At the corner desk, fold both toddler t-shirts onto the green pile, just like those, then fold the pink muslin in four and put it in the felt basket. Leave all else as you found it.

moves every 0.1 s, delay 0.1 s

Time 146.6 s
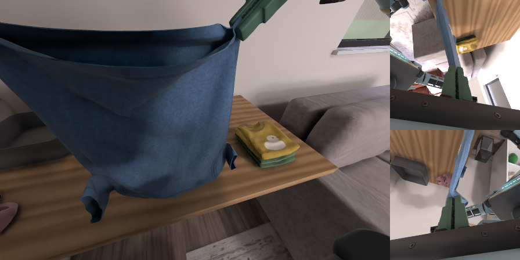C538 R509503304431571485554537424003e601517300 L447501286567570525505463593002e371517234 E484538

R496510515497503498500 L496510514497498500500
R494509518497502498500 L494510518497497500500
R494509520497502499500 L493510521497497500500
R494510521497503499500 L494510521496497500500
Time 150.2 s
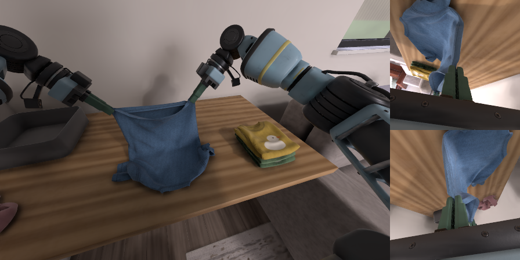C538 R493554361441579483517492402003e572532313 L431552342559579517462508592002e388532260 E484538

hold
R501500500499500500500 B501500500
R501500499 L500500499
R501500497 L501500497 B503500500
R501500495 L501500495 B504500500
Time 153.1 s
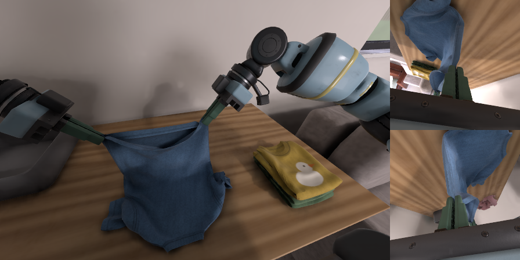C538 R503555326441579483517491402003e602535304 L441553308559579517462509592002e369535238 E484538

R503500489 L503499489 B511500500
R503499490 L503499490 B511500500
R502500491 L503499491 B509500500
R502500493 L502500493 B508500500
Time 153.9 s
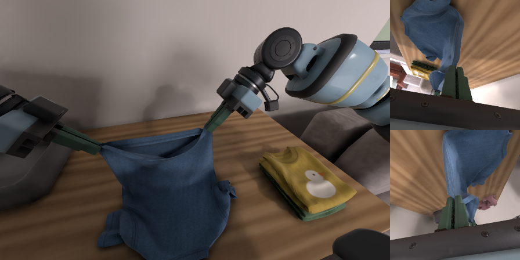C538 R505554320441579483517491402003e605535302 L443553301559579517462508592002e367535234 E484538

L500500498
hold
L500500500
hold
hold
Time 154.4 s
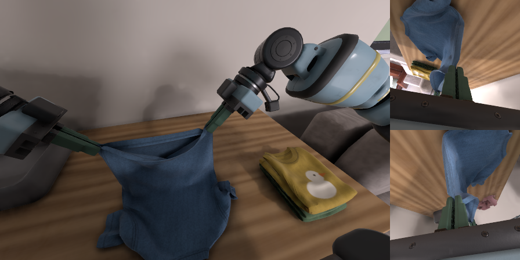C538 R505554320441579483517491402003e605535302 L443553301559579517462508592002e366535234 E484538

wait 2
R498508508500503499500 L498508508499498501500
R495516517500505497500 L496517516498495502500
R494521521499506496500 L495521520497494502500
R494521520499506497500 L494521521498494502500
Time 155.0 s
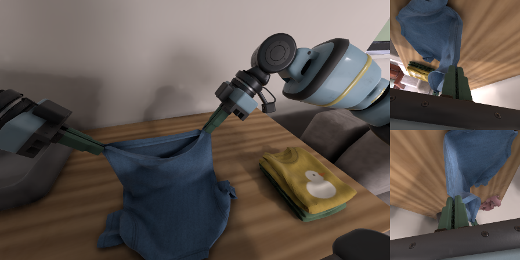C538 R504558323442580485513491401003e604536303 L442556304557580518459509591002e367536235 E484538

R495521520500506497500 L494521521498494503500
R495521522500506497500 L494522520498494503500
R494523522500506496500 L494523521498494503500
R493525522500506495500 L493525522498494504500
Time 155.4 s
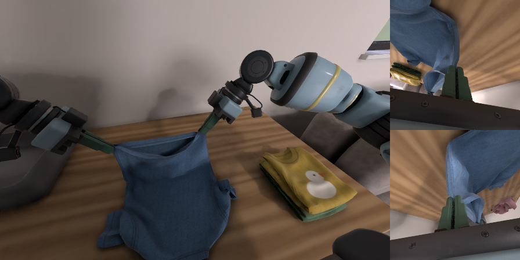C538 R501567332444582489504489401003e599539306 L440565313553583519451511587002e370538240 E484538

R493525523500506495500 L493526523498494504500
R494526524500506496500e485503506 L493526523497494504500e508503512
R494525522500506496500 L494525521497494504500
R494522520500506496500 L494522520498494504500
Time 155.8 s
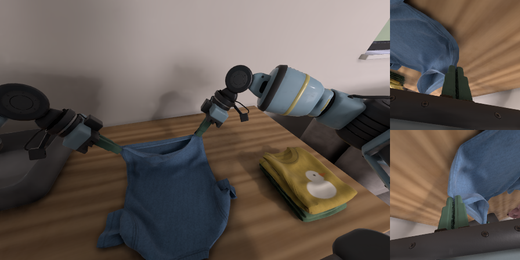C538 R499578342450586493495489401003e593541309 L437576323547586520443512581002e374541246 E484538

R495521518500506496500 L494521518498495503500
R496519517500505496500 L494519516498496503500
R496517515500504497500 L496518515499496503500
R496516514500503497500 L496517514499496503500
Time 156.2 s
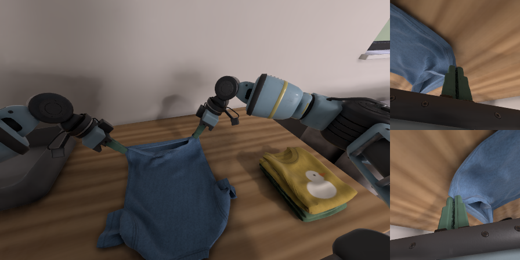C538 R496587350454589496486489402003e586543311 L434585331541589520437512577002e378543251 E484538

R496515513500503497500 L496515513499496503500
R496514513500504496500 L496513512499497503500
R497513512500504496500 L496512511498497503500
R497511509501503497500 L497511509498497503500
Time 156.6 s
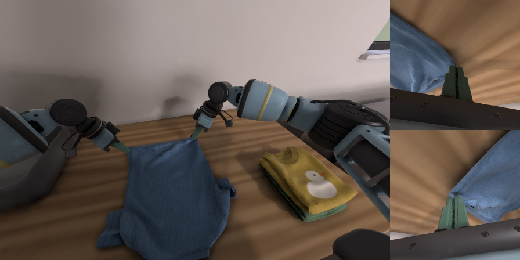C538 R494595357459591498480489403003e578545313 L433593338536591520432510573002e383545257 E484538

R499506505 L498507505
L500502501500499501500
R500500500500501500500
R500500500
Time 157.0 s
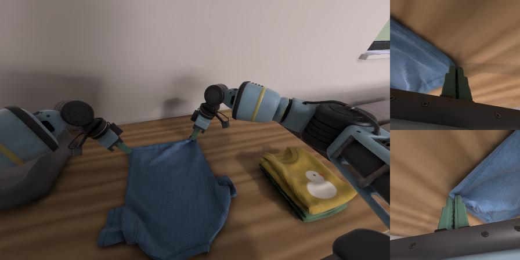C538 R494597359461592500478490403003e577546313 L432595340533592520430510571002e384546258 E484538

hold
hold
R500501501499501500500 L499501501500499500500
R500502502 L499502502499498500500
R500503503499502500500 L499503502499498500500
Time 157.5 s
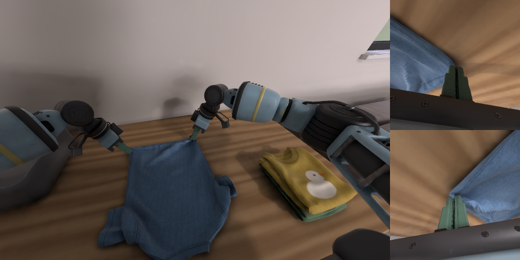C538 R494597359461592500477490403003e577546313 L432595340533592520430510570002e384546258 E484538

R500502503499502500510 L499503502500498499510
R500501501500501500508 L498502502500498499509
R500500500 L498500501
hold
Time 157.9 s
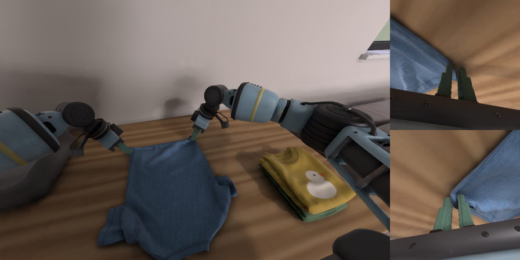C538 R494598360461592500475489404011e577546313 L431597341533592520427511568011e385546258 E484538

R501500501500500500511 L500499500500500500511
R501499501 L500499500
R501499501500500500507 L499499501500500500506
R502498503 L497499502
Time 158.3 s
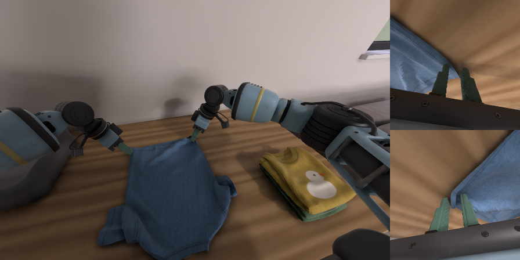C538 R494598360461592500475489404022e577546313 L431596341533592520427511568022e384546258 E484538

R503499506 L494499503e501495501
R505499509 L491499504e501495501
R506499510500500500504 L489498505500500500504e501499501
R507498509 L488499504
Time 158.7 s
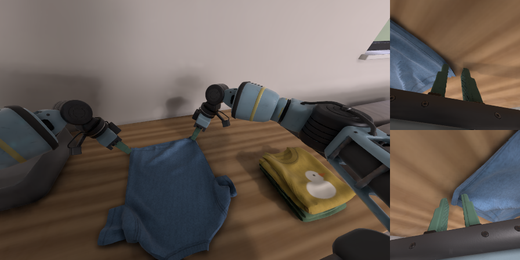C538 R495598362461592500475489404025e576546313 L429596342533592520427511568024e385545258 E484538

R508497507500499499504 L489497502500501501504
R509492503503494498500 L490491498501507504500
R510485498506488496504 L491484494503513507504
R512478493507485495500e508482499 L493477488503515508500
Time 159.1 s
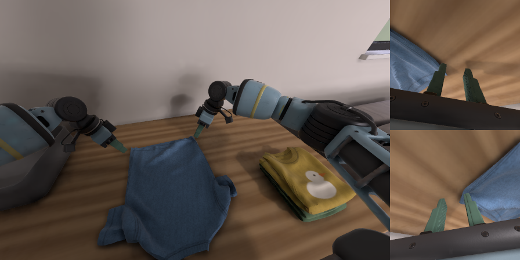C538 R499596365462593500478491403033e576546313 L424594343532593519430509571032e385545258 E484538

R512474490507484494504 L494474485503515508504
R511476488507484494500 L496476483503516508500
R510481486507484495500 L498482483502516508500
R509489486505483496500 L501489484502517507500
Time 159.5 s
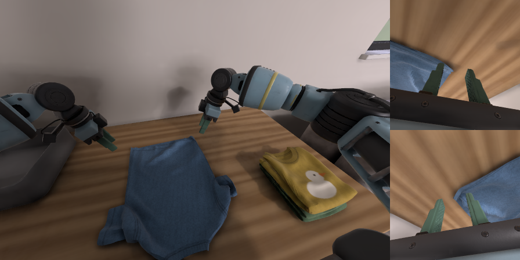C538 R504585361471596502504504400041e582537312 L421583336524595517451496587040e381538254 E484538

R507494486503482497500 L502495484501518505500e495494494
R506497485502481497500 L503498484500519503500e495496494
R506497484502481497500 L503499484500519503500e496496495
R507498484502481497500 L503499483500519503500e495500494
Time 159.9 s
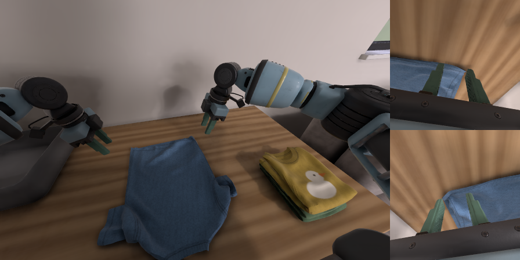C538 R507582355474597500528508404041e584536311 L422580330521597514474492596040e379536252 E484538

R507497484503481498500 L504497482500519503500e495500494
R507498482502481497500 L504499481500519503500e495498494
R507496482502481497500 L504498481500519503500e496497495
R507498481502481497500 L505499480500519504500
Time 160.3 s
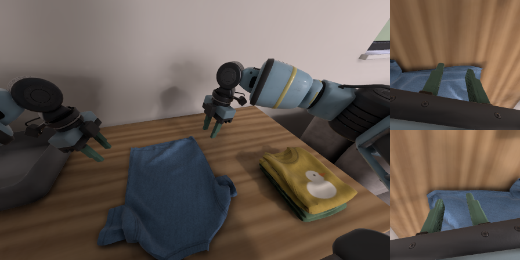C538 R510581347479598497558510419041e588535310 L424580321520598508506490599040e376535249 E484538

R507499481503481498500 L505499480501519504503
R507499480502481498500 L505499479501519503500
R507498480502482497500 L505499478500518503500
R507498479502481497500 L506499478500519503500
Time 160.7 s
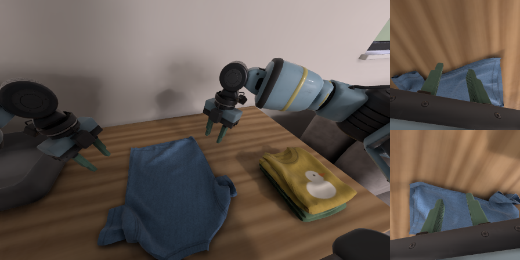C538 R513580339483598495576510436041e591536309 L425580313516599505531490594043e374536246 E484538

R508498478502481497503 L506499477500519503500
R508499477502481497500e508494496 L507499476500519504500
R507499477503481497500e508495496 L507499476500519504500
R508499476503481497500e509499496 L507499475500519503500
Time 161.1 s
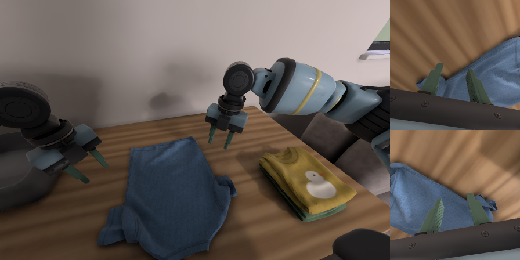C538 R516579330489599495592508461044e595534307 L428579303512599502557492582043e372535243 E484538

R508500475502481497500e509499496 L507499474500519503500
R508500475502481497500 L507500473500519503500
R508499474502481497500 L508500473500519503500
R508500473502482497500 L508500472500518503500e497495494
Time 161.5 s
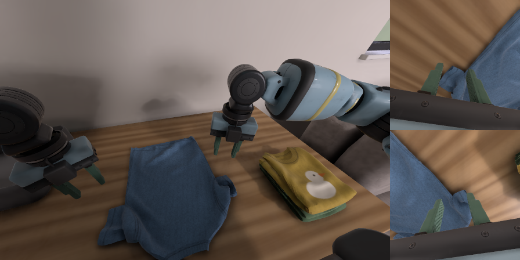C538 R520579318495600497600505493044e599534305 L431579290506600500581495559043e370535240 E484538

R508500472502481498500 L508499471501519503500
R508500472502481498500 L509499471501519503500
R508500473502483497500 L509499473500517503500
R505500483501489498500 L505500483500511502500
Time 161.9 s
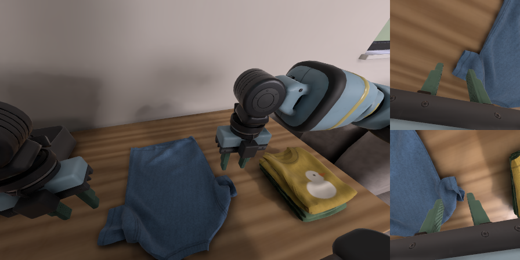C538 R524579307498600499598502518044e601533304 L435579279502600500593498537043e369533238 E484538

L501500494
hold
hold
hold
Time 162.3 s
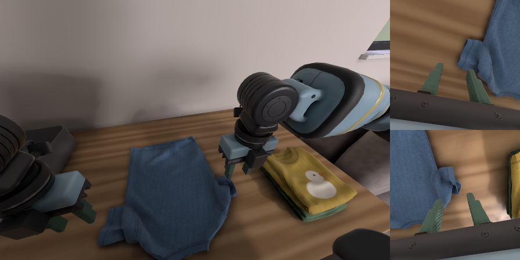C538 R525579303500600500596500528044e602533304 L436579275500600501596500527043e369533237 E484538

hold
hold
R499500499
hold
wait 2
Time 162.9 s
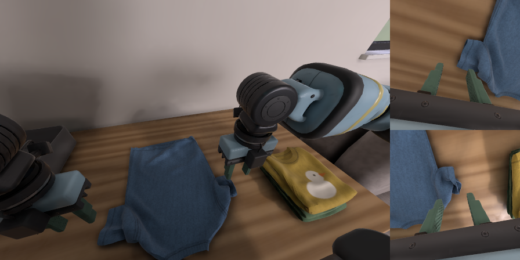C538 R525579302500600500596500527044e601533304 L436579275500600500596500528043e369533237 E484538

R501508500 L504508499500498500500
R502516499e502505499 L507517498500496500500
R502520499e503506499 L508520498500496500500
R502518500 L508519498500496500500
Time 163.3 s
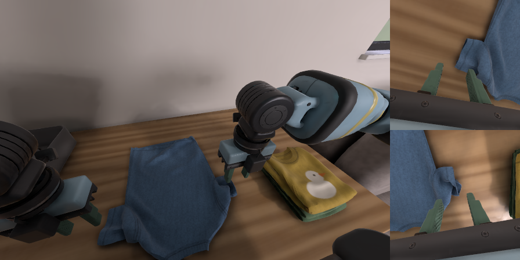C538 R525583302500600500596500527044e602534304 L438584274500600500595500531043e369534238 E484538

R502517500 L506518498500495500500
R502516500 L505516499500495500500
R501516500 L504515499500495500500
R500516500 L502514499500496500500
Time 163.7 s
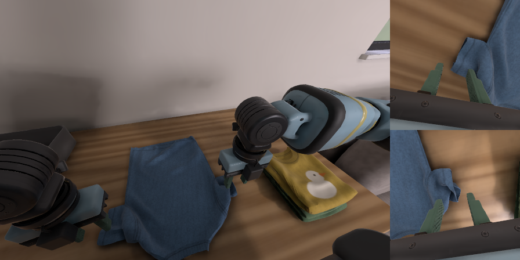C538 R526590302500600500596500527044e603538304 L440591274500600500593500538043e370538241 E484538

R500516499 L501513499
R500514500 L500513499500499500500e500503500
R500513500 L500512500
R500513500 L500510500
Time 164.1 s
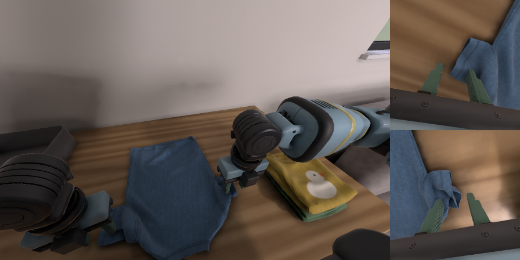C538 R526598302500600500596500527044e603542304 L441597273500600500591500541043e371541242 E484538

R500513500 L500509500
R500512500 L500508500
R500507500 L500506500
hold
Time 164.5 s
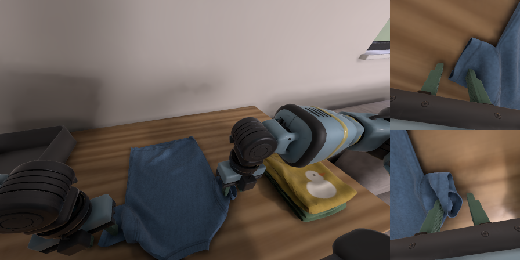C538 R526601302499600500596501528043e603544304 L441600274500600501591500541043e370543242 E484538

hold
R500502500500500499493 L501504501499500500492
R500498500500500499487 L503504502499500501485
R500496501 L504504502
R500495501500500499490 L502504501499500501492
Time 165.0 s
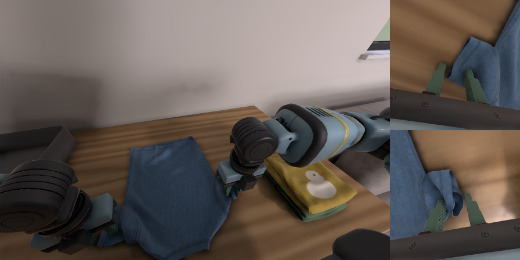C538 R526600302499600500596501528030e603543304 L442600274500600500591499541028e371543243 E484538

R499496500500500499490 L503504501
R499498500500500499493 L502504501500500501490
L502504501500500501490
R499500500500500500495 L501504501499500501496
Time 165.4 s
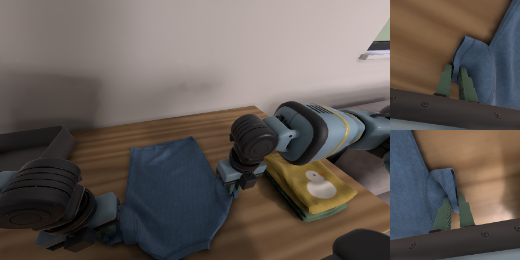C538 R526599302500600500596500528013e603543304 L443600275501600500591499541012e372543244 E484538

L501504501
R499500500 L501504500
R499500500
hold
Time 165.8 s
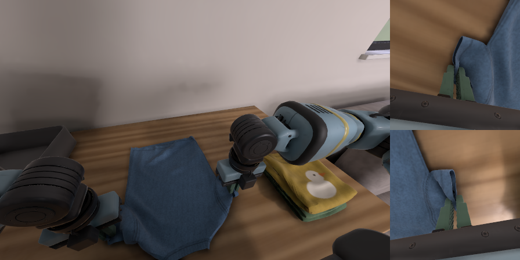C538 R525599302500600500596500528007e602543304 L444600275500600500591500541007e373543245 E484538

hold
hold
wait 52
R501499500500497500500 L499500500500503500500
R502499501500494500500 L498496499500506500500
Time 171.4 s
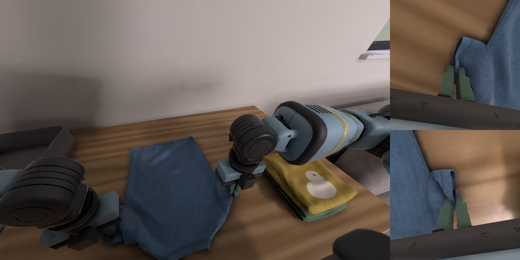C538 R525599302500600500596500528007e602543304 L444600275500600500591500541007e373543245 E484538

R503498501500494500500e504496498 L497494499500507500495
R504499501500493500500 L496494499500507500500
R504499501500492500500 L496496499500508500500
R504500501500492500500 L495498499500510500500
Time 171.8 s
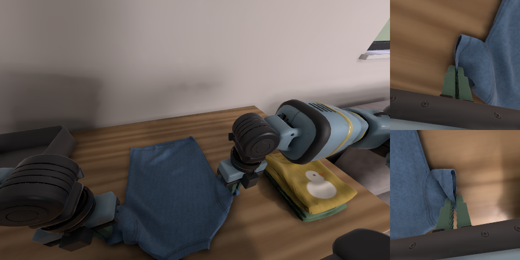C538 R526598302500600500593500537007e603542303 L442598274500600500595500532003e372542244 E484538

R505500501500493500500 L494499500500510500500
R505500501500492500500 L494500500500510500500
R506500502500492500500 L493500500500510500500
R506500502500492500500 L493499500500510500500
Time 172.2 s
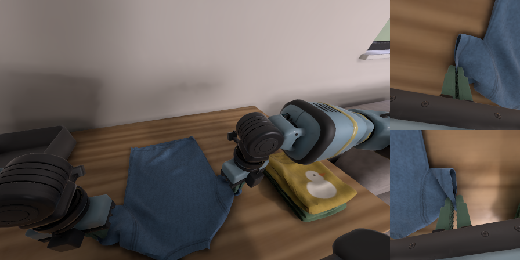C538 R528598303500600500588500547007e606542302 L440597274500600500598500518003e370542241 E484538

R506500502500492500500 L492499500500510500500
R506500502500493500500 L492500500500509500500
R504500502500495500500
L499500500
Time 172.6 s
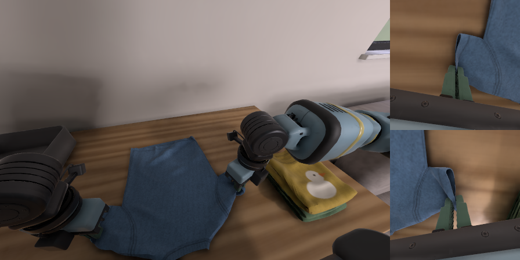C538 R531598303500600500582500557007e608543301 L437597274500600500600500503003e368542238 E484538

R500500500
hold
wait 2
R500494500501503498500 L500500500500501497500
R499487500501506497500 L500500500500501493500
